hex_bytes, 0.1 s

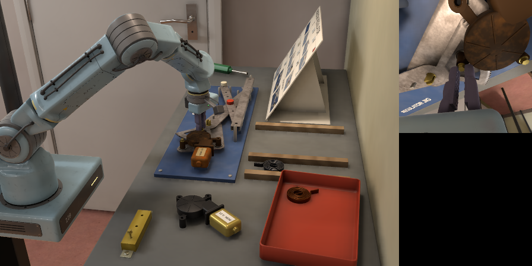R -26 672 1361, 0 100 0, -60 0 -80, 9. Base. Camera 727, -2 46 89, 100 4 0

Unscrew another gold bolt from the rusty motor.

7FA803800800800800BA5800800800
